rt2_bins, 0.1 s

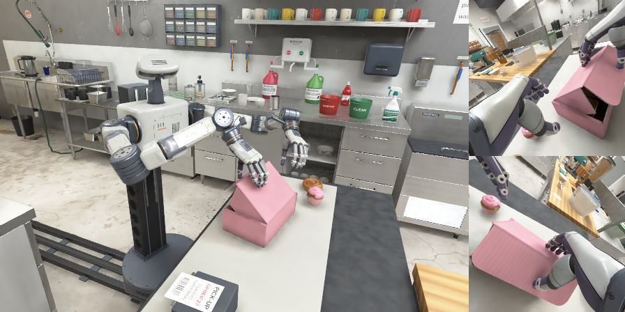R 637 -59 1036, 3 3 -100, 99 10 4, 76, tips 15 3 126, 21 94 126, 4 94 125, -12 92 122, -28 93 108. L 670 139 1037, 8 -42 -90, -82 48 -30, 68, tips 15 -5 124, 21 -88 126, 4 -88 126, -12 -89 122, -26 -87 110. Camera 1129 -775 1484, -57 72 -39, 77 63 3

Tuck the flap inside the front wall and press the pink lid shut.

0 128 128 127 129 121 128 60 128 128 128 128 128 128 128 128 128 128 128 128 128 127 128 129 131 131 139 133 121 74 128 128 128 128 128 128 128 128 128 128 128 128 128 128 128
